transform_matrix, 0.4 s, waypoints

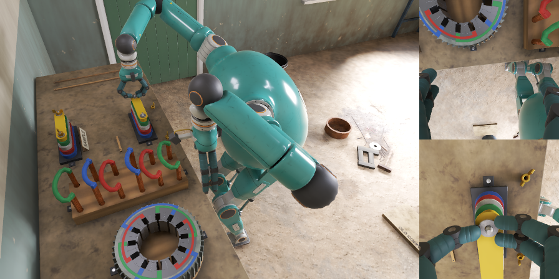R 432 -200 120, 1 0 -100, -99 -17 -1, 15, tips 0 -18 130, 12 14 131, -12 13 131. L 269 357 271, 0 0 -100, 0 -100 0, 126, tips 0 75 145, 12 -74 147, -12 -74 147. Base. Camera 391 832 846, -20 -69 -70, -97 25 3
right matrix: 0.169 -0.986 0.008 0.432 -0.986 -0.169 0.004 -0.200 -0.002 -0.008 -1.000 0.120; gripper: 0.015; thumb: 0.000 -0.018 0.130; index: 0.012 0.014 0.131; middle: -0.012 0.013 0.131
left matrix: 1.000 0.000 0.000 0.269 0.000 -1.000 0.000 0.357 0.000 0.000 -1.000 0.271; gripper: 0.126; thumb: 0.000 0.075 0.145; index: 0.012 -0.074 0.147; middle: -0.012 -0.074 0.147
base: 0.000 0.000 0.000

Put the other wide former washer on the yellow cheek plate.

right matrix: 0.169 -0.986 0.008 0.432 -0.986 -0.169 0.004 -0.200 -0.002 -0.008 -1.000 0.113; gripper: 0.011; thumb: 0.000 -0.017 0.130; index: 0.012 0.012 0.130; middle: -0.012 0.012 0.131
